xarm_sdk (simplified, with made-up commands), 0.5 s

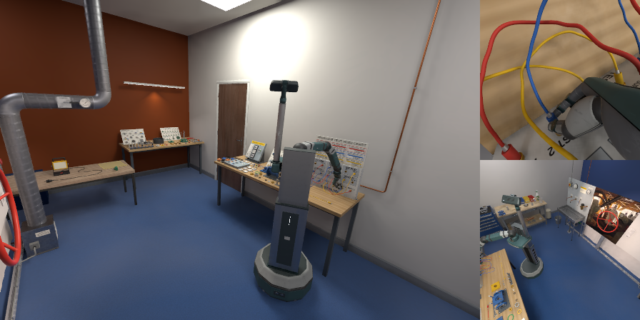R 527 -483 873, 4 -75 -66, 33 64 -70, 1, tips 14 35 125, 18 58 126, 6 45 63. Base. Camera -1689 20 1711, 92 27 -28, 29 -95 5
arm.set_servo_cartesian([526.8, -482.9, 872.9, -133.7, 15.7, 168.5])
arm.set_gripper_position(12)
arm.move_thumb(14.1, 35.3, 124.6)
arm.move_index(17.6, 58.4, 126.2)
arm.move_middle(6.4, 44.8, 63.0)
base.move(0.0, 0.0, 0.0)

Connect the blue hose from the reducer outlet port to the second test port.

arm.set_servo_cartesian([516.6, -477.2, 868.3, -131.4, 17.9, 170.1])
arm.set_gripper_position(110)
arm.move_thumb(14.6, 28.3, 124.2)
arm.move_index(15.6, 65.9, 125.5)
arm.move_middle(6.4, 44.3, 67.2)
base.move(0.2, 0.0, 0.0)
